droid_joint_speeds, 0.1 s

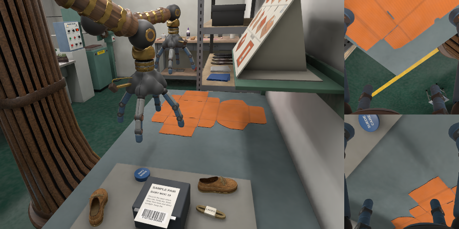R joints 48 76 -123 95 71 -60 -33, 626 -266 159, 0 0 -100, 0 100 0, 195, tips 0 -110 179, 109 0 179, 0 109 179, -109 0 179. L joints -52 44 94 104 -45 -97 39, 596 320 209, 0 0 -100, 0 -100 0, 195, tips 0 110 179, 110 0 179, 0 -110 179, -110 0 179. Torso joints 634. Base. Camera 850 -890 500, -20 88 -44, 98 21 -4

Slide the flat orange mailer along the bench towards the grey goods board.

[-0.01, 0.00, 0.00, 0.01, -0.01, -0.01, 0.02, 0.00, 0.000, 0.000, 0.000, 0.000, 0.000, 0.000, 0.000, 0.000, 0.000, 0.000, 0.000, 0.000, 0.02, 0.00, 0.00, 0.00, 0.01, 0.00, -0.01, 0.00, 0.000, 0.000, 0.000, 0.000, 0.000, 0.000, 0.000, 0.000, 0.000, 0.000, 0.000, 0.000, 0.000, 0.038, -0.189, -0.07]
